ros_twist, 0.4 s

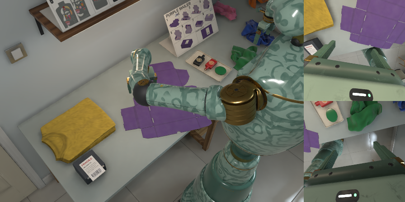R 342 -566 301, 0 1 -100, -1 -100 -1, 110. L 512 194 318, 0 0 -100, -48 -87 0, 110. Base. Camera -183 775 1422, 44 -41 -80, -68 -73 0

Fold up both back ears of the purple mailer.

right_twist: {linear: {x: 0.070, y: 0.195, z: -0.059}, angular: {x: 0.20, y: 0.03, z: -0.27}}
right_gripper: {position: 0.110}
left_twist: {linear: {x: 0.000, y: 0.000, z: 0.000}, angular: {x: 0.00, y: 0.00, z: 0.00}}
left_gripper: {position: 0.110}
cmd_vel: {linear: {x: 0.000, y: 0.000}, angular: {z: 0.000}}
